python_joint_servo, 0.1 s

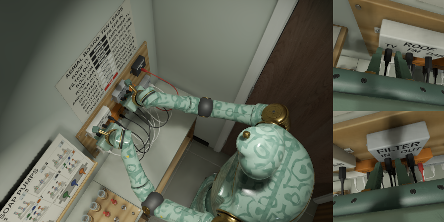R joints 66 -3 -31 74 43 -111 65, 674 -69 398, 69 0 -72, 2 -100 1, 28. L joints 64 7 -31 81 48 -109 63, 678 130 397, 71 -1 -70, -1 -100 0, 27. Torso joints 397. Base. Camera 191 357 1593, 22 -36 -91, -87 -49 -2
right.servo_j([1.155, -0.045, -0.541, 1.297, 0.755, -1.938, 1.141])
right.gripper.move(0.028)
left.servo_j([1.120, 0.121, -0.539, 1.408, 0.846, -1.899, 1.102])
left.gripper.move(0.027)
torso.move(0.397)
base.move(0.000, 0.000, 0.000)

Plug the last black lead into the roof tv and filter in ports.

right.servo_j([1.153, -0.047, -0.540, 1.303, 0.756, -1.948, 1.147])
left.servo_j([1.115, 0.123, -0.538, 1.421, 0.846, -1.904, 1.106])
left.gripper.move(0.034)
